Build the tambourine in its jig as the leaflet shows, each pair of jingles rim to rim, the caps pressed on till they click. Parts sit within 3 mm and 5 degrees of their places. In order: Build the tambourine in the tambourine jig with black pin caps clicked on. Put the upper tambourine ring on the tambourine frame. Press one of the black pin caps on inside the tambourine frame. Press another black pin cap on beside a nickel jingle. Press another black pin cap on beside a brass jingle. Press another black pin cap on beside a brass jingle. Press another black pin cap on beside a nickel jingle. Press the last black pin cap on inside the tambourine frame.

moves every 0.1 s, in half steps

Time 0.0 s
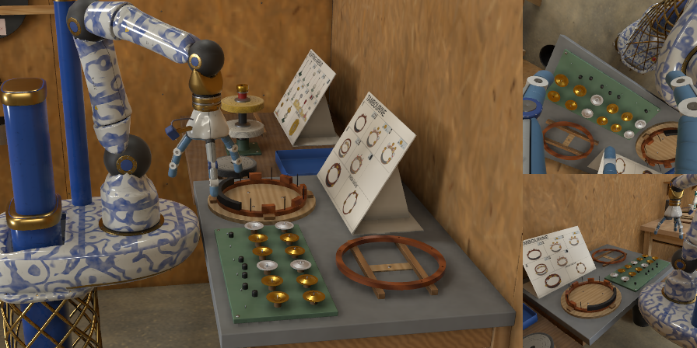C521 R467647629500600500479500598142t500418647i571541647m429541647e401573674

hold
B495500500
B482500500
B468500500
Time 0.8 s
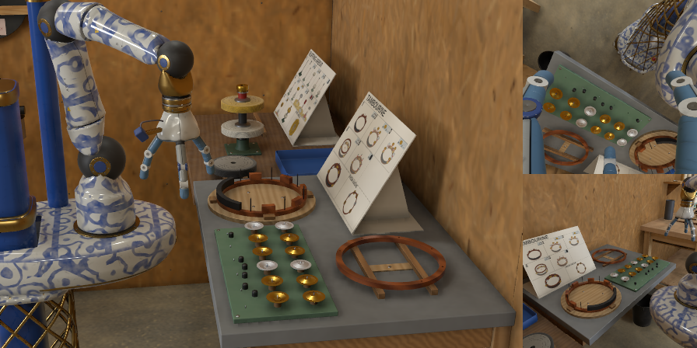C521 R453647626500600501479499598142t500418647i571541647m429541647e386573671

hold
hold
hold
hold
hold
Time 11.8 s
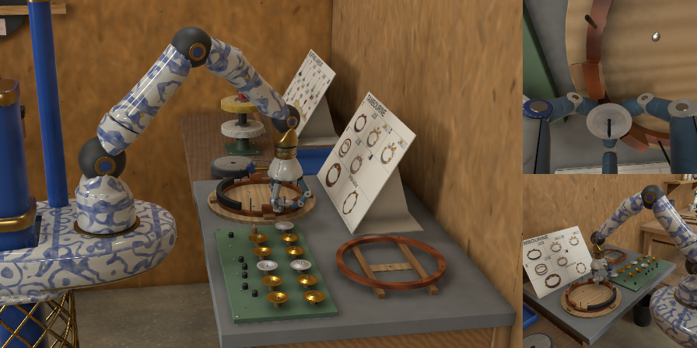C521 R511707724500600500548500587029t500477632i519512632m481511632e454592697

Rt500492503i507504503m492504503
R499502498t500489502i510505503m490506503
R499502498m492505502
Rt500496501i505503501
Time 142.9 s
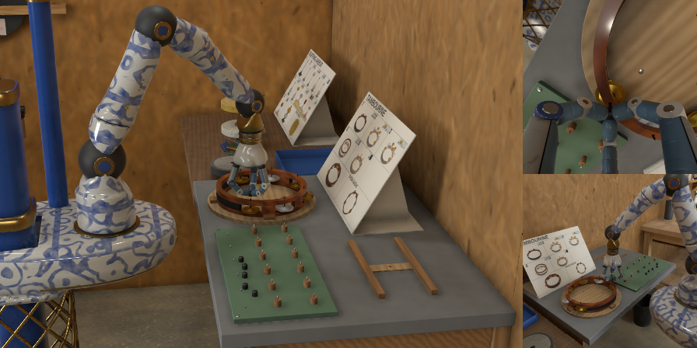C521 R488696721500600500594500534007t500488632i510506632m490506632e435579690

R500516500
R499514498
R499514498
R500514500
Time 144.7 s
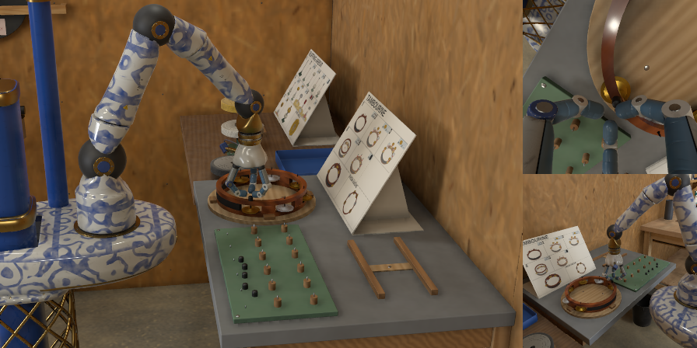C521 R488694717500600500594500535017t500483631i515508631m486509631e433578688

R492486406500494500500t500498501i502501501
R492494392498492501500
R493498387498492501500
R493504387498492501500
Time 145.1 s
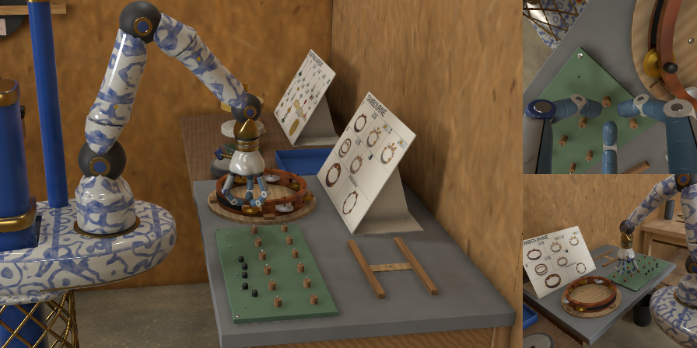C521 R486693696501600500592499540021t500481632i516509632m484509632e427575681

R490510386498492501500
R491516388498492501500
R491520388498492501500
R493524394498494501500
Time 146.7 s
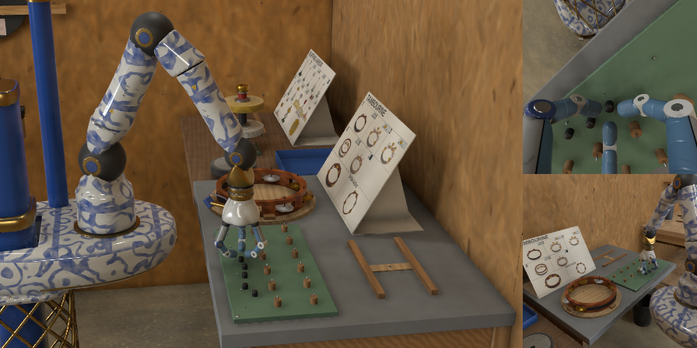C521 R483707655500600500587500548021t500481632i516509632m484509632e437580668

R499518498
R500510500
hold
hold
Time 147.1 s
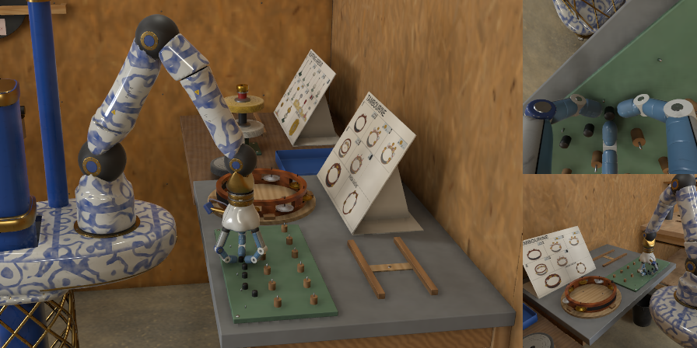C521 R483710655500600500588500548021t500481632i516509632m484509632e439581668

Rt500503500i498499500m502499500
Rt500505500i496498500m504498500
hold
Rt500504500i496498500m504498500
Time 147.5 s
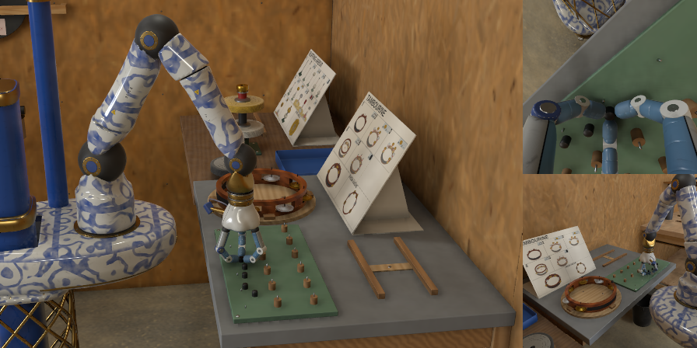C521 R483710655500600500588500548013t500486632i513508632m488507632e438581668

Rt500504500i496498500m504498500
Rt500504500i496498500m504498500
Rt500499500i499500500m500499500
Rt500501498i497498497m503498497
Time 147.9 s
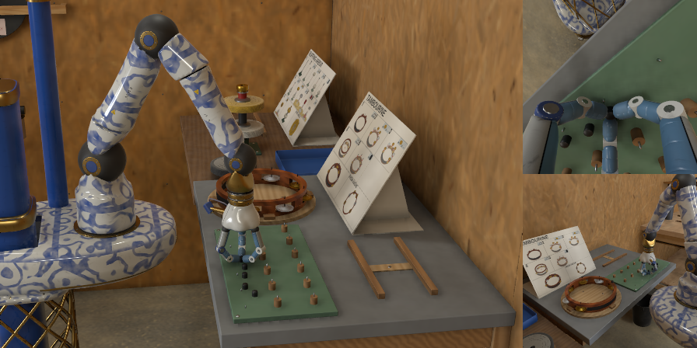C521 R483710655500600500588500548010t500487633i511507633m489506633e438581668

Rt500503497i494496495m506496495
Rt500505497i494496495m507496495
Rm506497496
R500496500
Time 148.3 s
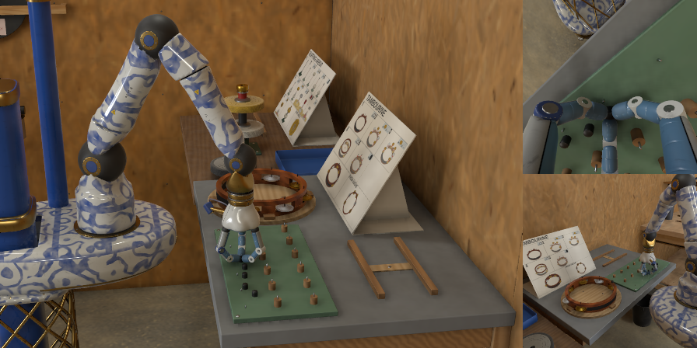C521 R483710655500600500588500548007t500488632i511506632m490506632e438581668

R500490500
R500480500
R500468500
R501458502
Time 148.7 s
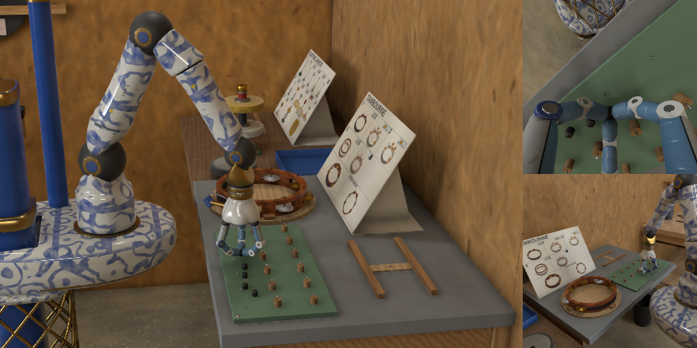C521 R483705655500600500588500548007t500488632i511506632m490506632e435579668

R502452508
R510454526
R521458548
R530466570
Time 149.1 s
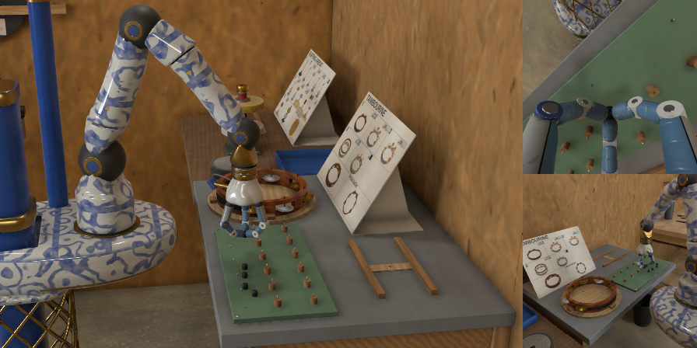C521 R486696662500600499588500548007t500488632i511506632m490506632e429576672

R534472584
R537478593
R537482595
R537486595502500499500
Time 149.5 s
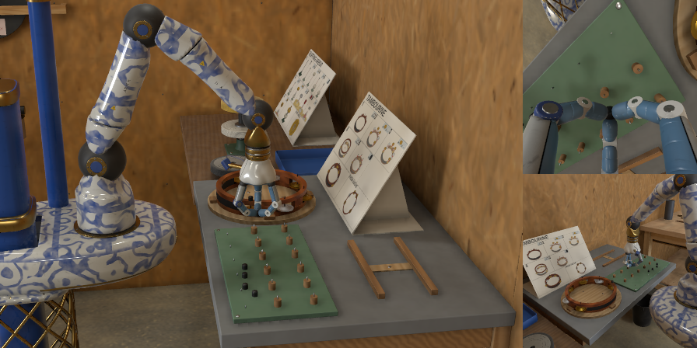C521 R494691682500600499588501548007t500488632i511506632m490506632e431576677

R537488595
R538490597
R539494595
R539500595
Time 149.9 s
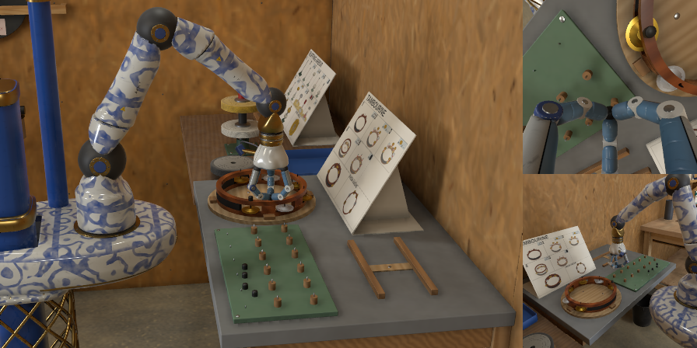C521 R502689702500600499588501548007t500488632i511506632m490506632e437579683

R537502595
R536504591
R532506584
R526506565
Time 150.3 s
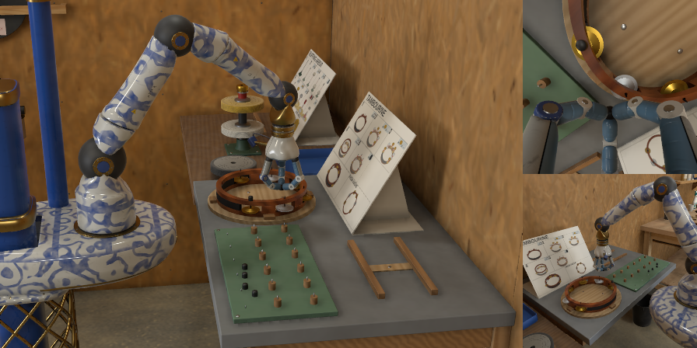C521 R508690718500600499588501548007t500488632i511506632m490506632e445585691

R517504541
R508502520
hold
hold
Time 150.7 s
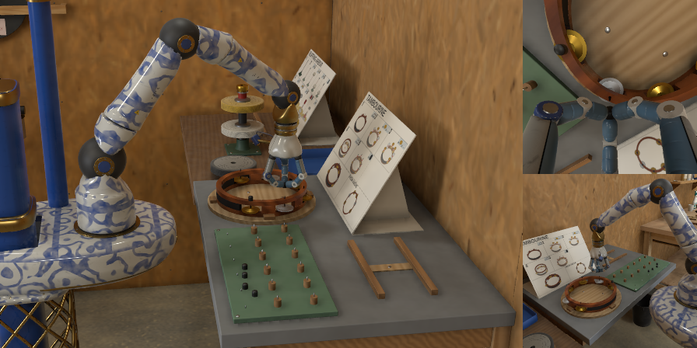C521 R510691724500600500588500548007t500488632i511506632m490506632e448587693

hold
R501510498
R502520499e513508494
R502526499
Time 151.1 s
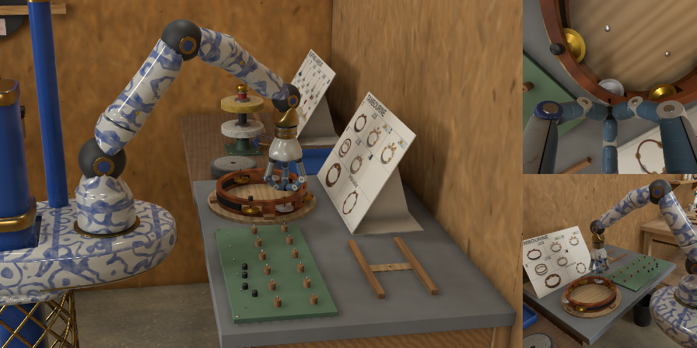C521 R511693724500600500588500548007t500488632i511506632m490506632e449587693

R499524498
R500520500
R500516500
R500516500
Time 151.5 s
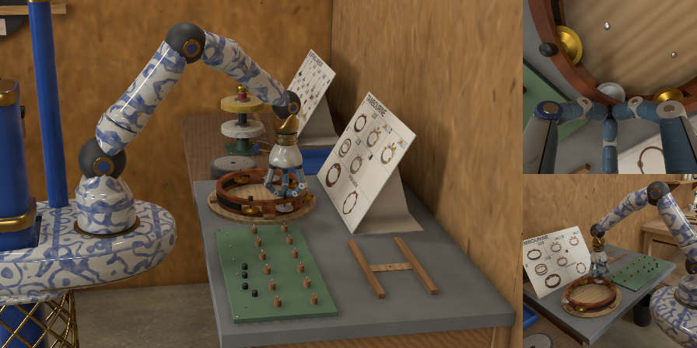C521 R511698724500600500588500548007t500488632i511506632m490506632e451589693

R500514500
R500514500
R499514498
R499514498
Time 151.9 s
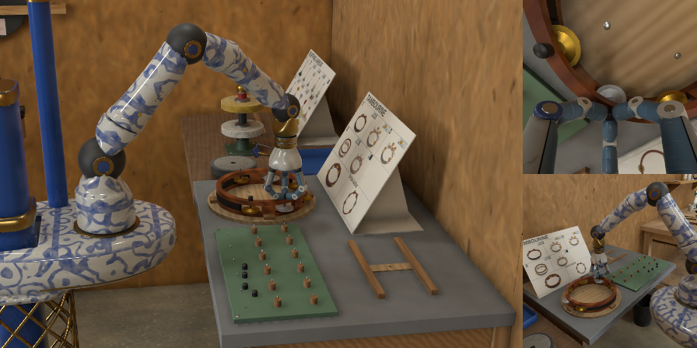C521 R511700724500600500588500548008t500488631i511506631m490506631e452590693

hold
R500510500m505496498
hold
Rt500503499i495498498m503497498
R500506500t500501499i498499499m502499499
R500500500t500499500i501500500m500501500
R502498499t500499500i501501500m499501500
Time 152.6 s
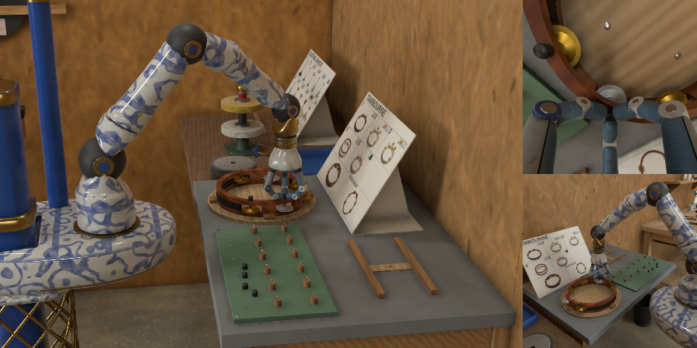C521 R511699724500600500588500548010t500487631i511506631m489506631e452590693

R500496500t500498500i502501500m498501500
R500490500t500497500i502501500m498501500
R499482498t500497500i503502500m497502500
R495474485500502500500t500497501i503501501m497502501
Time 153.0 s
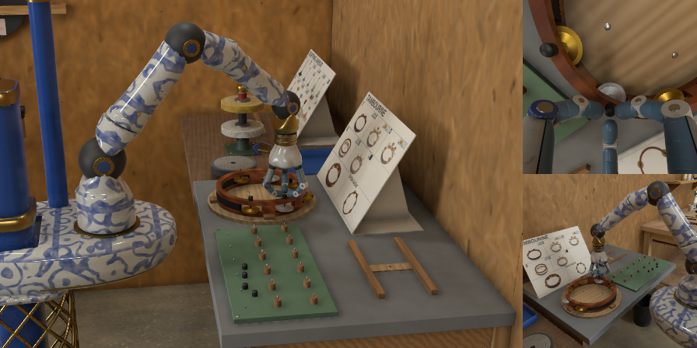C521 R511697724500600500588500548016t500484631i514508631m487508631e451589693

R490470467500504500500t500497501i502501501m497502501
R483474443500506500500t500498501i502501501
R474482420500508500500i501501501m498501501
R470488407500508500500
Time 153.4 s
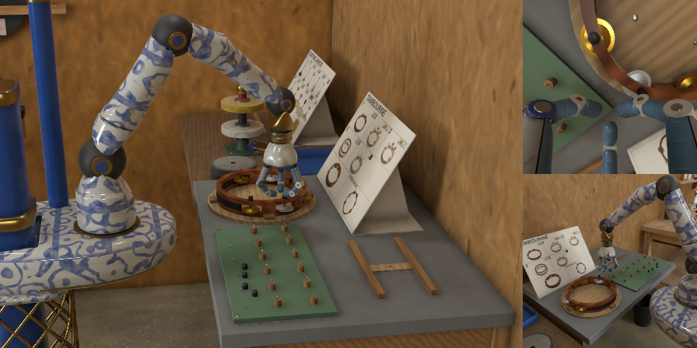C521 R507693713501600500589499545020t500482632i516509632m484509632e445584688

R468492401501508502500
R468498401499510502500
R467502399499510502500
R467504399498510501500
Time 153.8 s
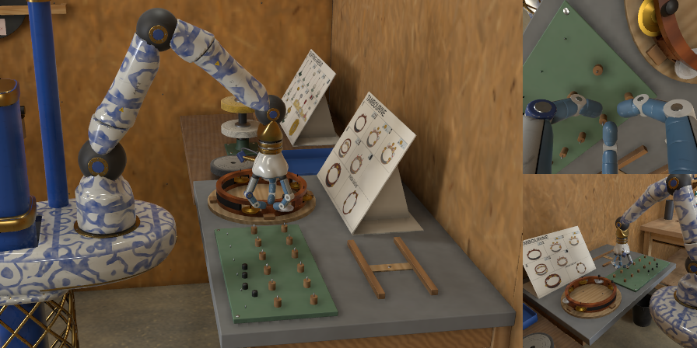C521 R500692692500600500592500539021t500481632i516509632m484510632e437579680

R468506401498510501500
R468510401498510501500
R467514399500510500500
R468518403500510500500
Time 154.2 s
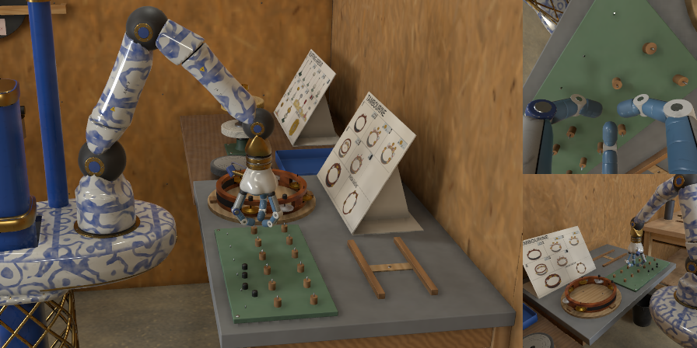C521 R493694669501600501595499531021t500481632i516509632m484510632e433577674

R468520403498508501500
R469522405499508502500
R471522413498508501500
R478518434498508501500
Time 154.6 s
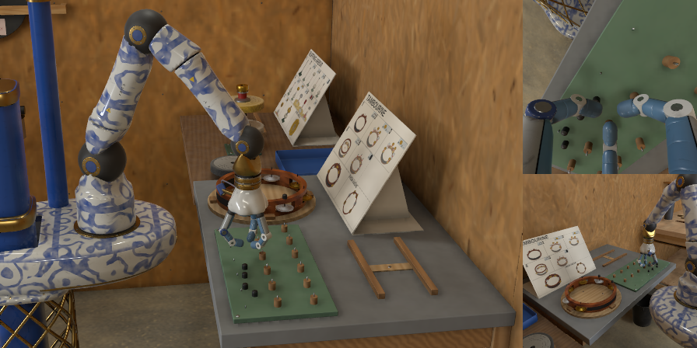C521 R488698652500600501597500526021t500481632i516509632m484510632e433578668

R487512456
R494504479
hold
hold
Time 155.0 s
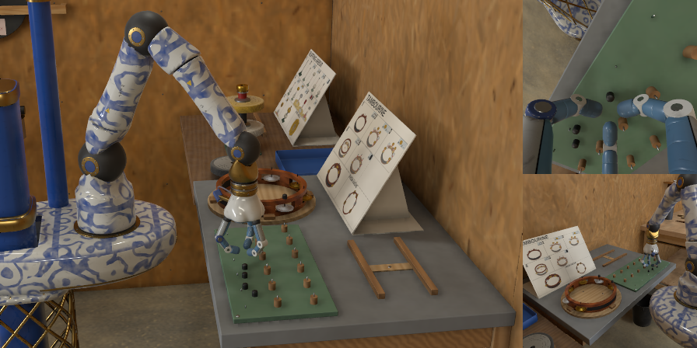C521 R485700646500600500597500524021t500481632i516509632m484510632e433578666

hold
R500518500
R500534500
R502538501
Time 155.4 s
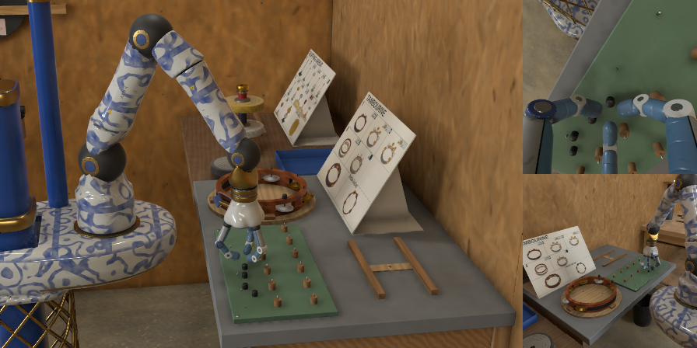C521 R486705646500600500597500524021t500481632i516509632m484510632e436580665

R501534502
R498528501
R500520500
hold
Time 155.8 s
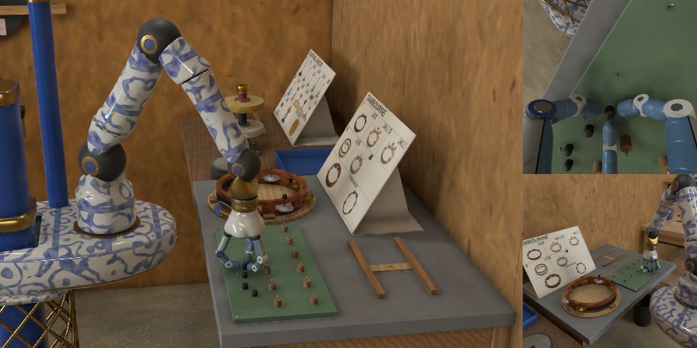C521 R486710646500600500597500524021t500481632i516509632m484510632e440582664

R500502500
hold
Rt500505500i496498500m504497500
hold
Ri496498500
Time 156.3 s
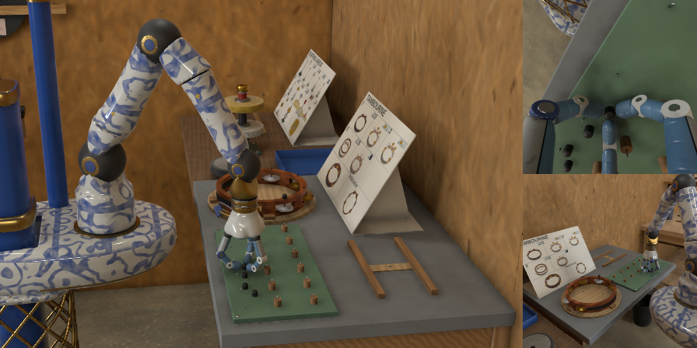C521 R486710646500600500597500524015t500485632i514508632m486508632e440582664

Rt500504500i496498500m504498500
Ri496498500m504498500
Rt500504500i496498500m504498500
Rt500500499i498499498m502499498
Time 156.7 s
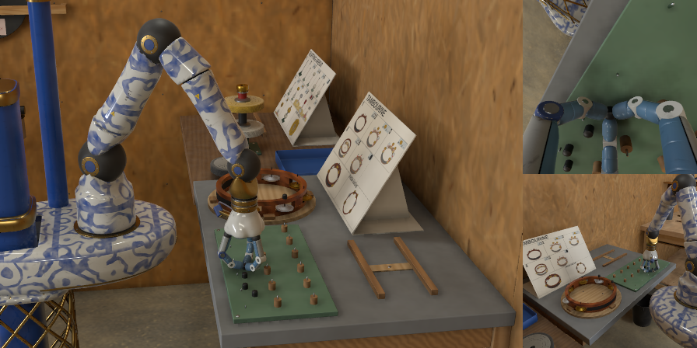C521 R486710646500600500597500524008t500488633i511506633m489506633e440582664

Rt500502498i496497496m504498496
Rt500504496i493496494m507496494
hold
R500498500i494497496m506497496
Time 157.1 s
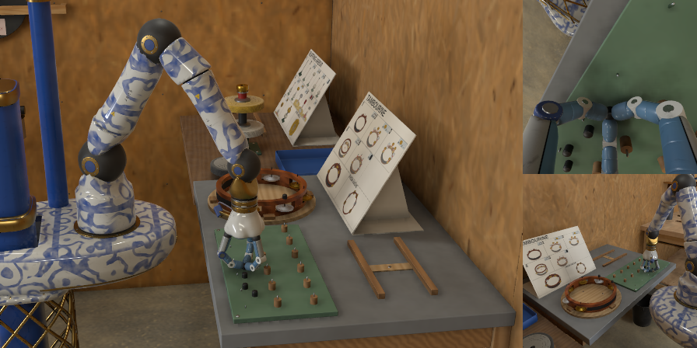C521 R486710646500600500597500524007t500488631i510506632m489506632e440582664

R500494500
R500484500
R500472500
R501460504
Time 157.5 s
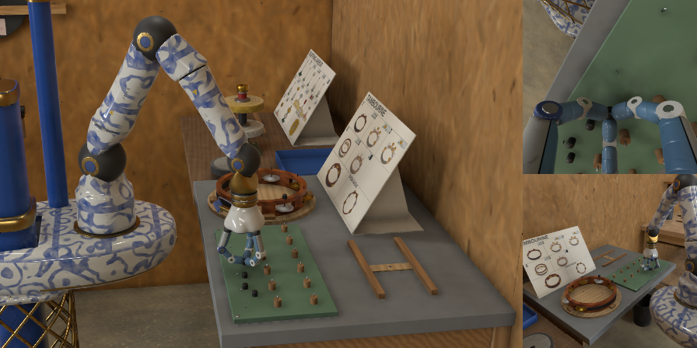C521 R486706646500600500597500524007t500488631i510506632m489506632e438581665

R502450508
R509450524
R521458548
R530466570
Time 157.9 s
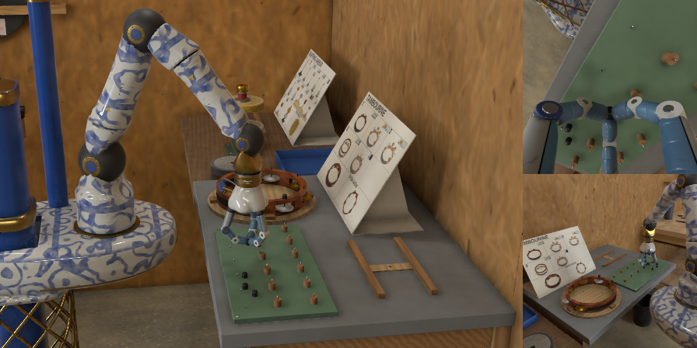C521 R489696653500600500597500524007t500488631i510506632m489506632e432578669

R536472590
R540476597
R540478598
R541480600
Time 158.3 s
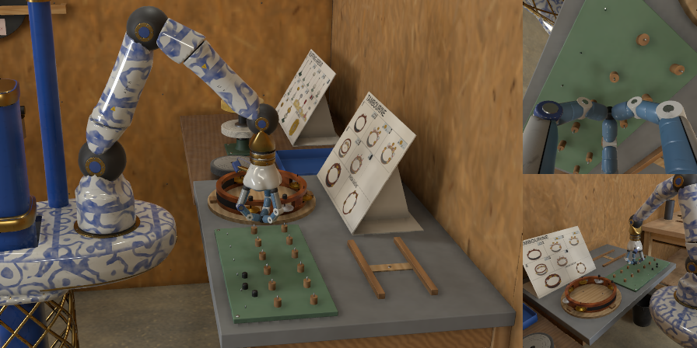C521 R497691673500600499597500524007t500488631i510506632m489506632e433577675

R539484601
R542488602
R542490602502500499500
R541492600
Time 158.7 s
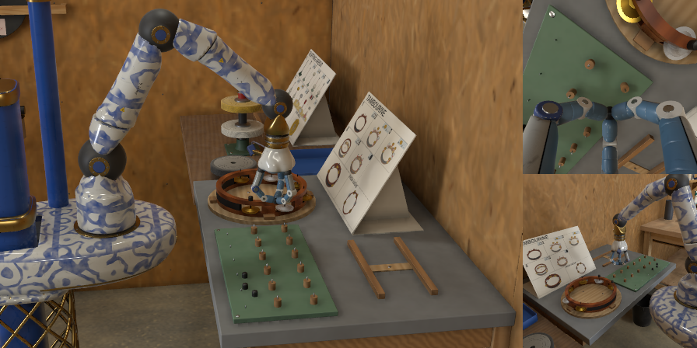C521 R505688695500600499597501524007t500488631i510506632m489506632e438580681

R539496601
R540500603
R542502602
R541504600
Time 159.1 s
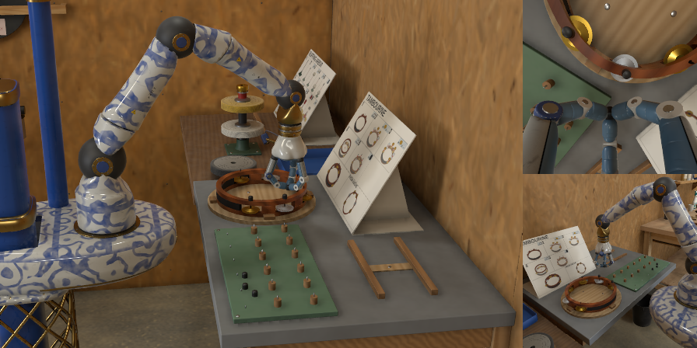C521 R514688716499600499597501524007t500488631i510506632m489506632e447585689

R541506600
R540510598
R538512597
R531510581m505496496
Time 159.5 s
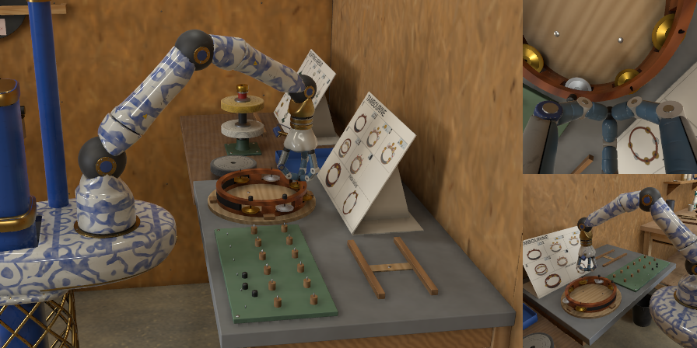C521 R521690735499600499597501524007t500488631i510506632m489506632e456595700

R523508556
R514504531
R506502513
hold
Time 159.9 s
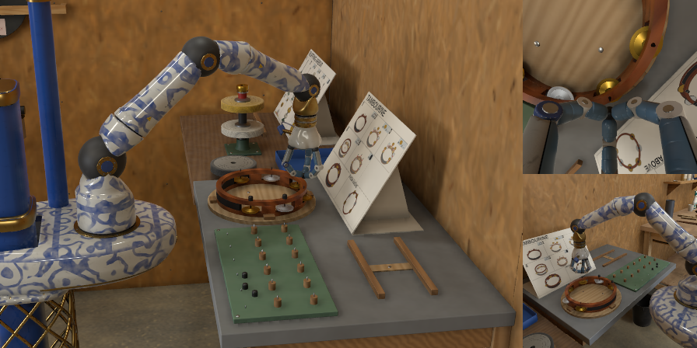C521 R524691743500600500597500524007t500488631i510506632m489506632e459600704

hold
hold
R500508500
R500518500
R500524500
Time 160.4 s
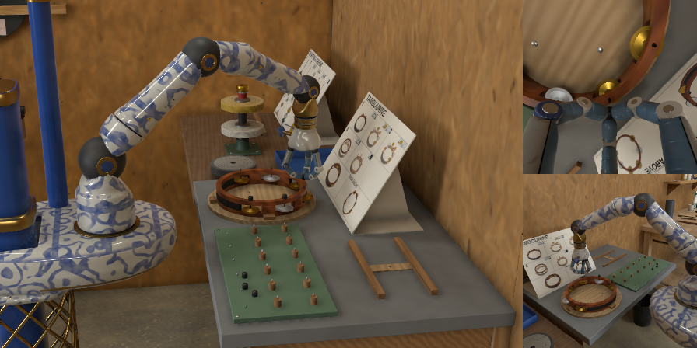C521 R524693743500600500597500524007t500488631i510506632m489506632e459600704

R500522500
R500518500
R500516500
R500516500
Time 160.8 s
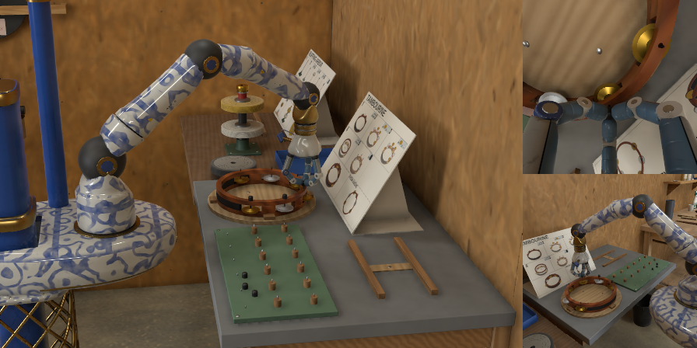C521 R524697743500600500597500524007t500488631i510506632m489506632e461601705

R500514500
R499514498
R499514498
R500514500
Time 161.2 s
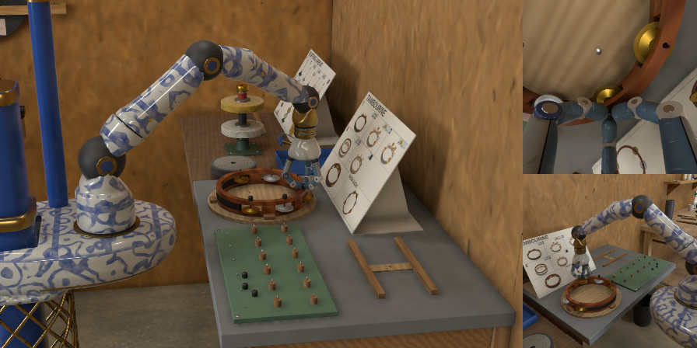C521 R524699743500600500597500524008t500488631i510506631m489506631e461602705

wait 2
R500506500t500502500i497499499m503498499
R500502500t500501500i499500500m501500500
R500500500t500499500i501500500m499500500
R500496500t500498500i502501500m499501500
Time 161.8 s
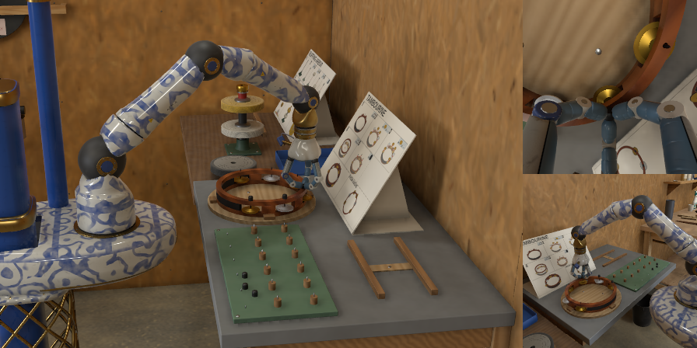C521 R524699743500600500597500524010t500487631i511506631m488506631e461602705

R500490500t500497500i502501500m498501500
R499482496t500497500i502502500m497502500
R492472481t500497500i503502500
R486468462t500497501i504502501m498502501
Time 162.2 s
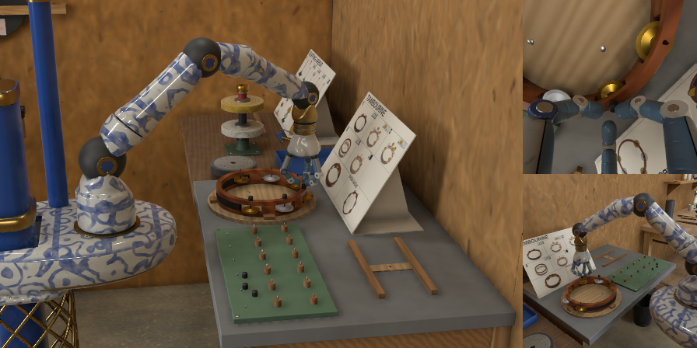C521 R523695740500600500597500524017t500483631i513508631m485508631e460600704

R476472434m498502501
R469480411t500498501i502501501m499501501
R463484400m499501501
R462488395
